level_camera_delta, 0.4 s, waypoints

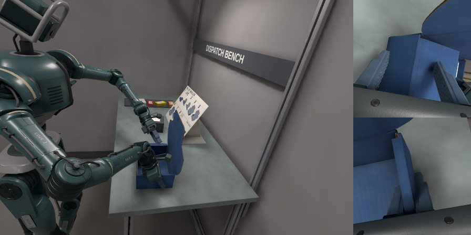R 23 626 646, 49 87 8, 19 -2 -98, 9. L -22 569 894, 59 64 -49, 12 -67 -73, 65. Base. Camera 648, 6 41 91, 99 -14 0

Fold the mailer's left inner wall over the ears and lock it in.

R500516497497500499491 L506505492501499501464 B500500500
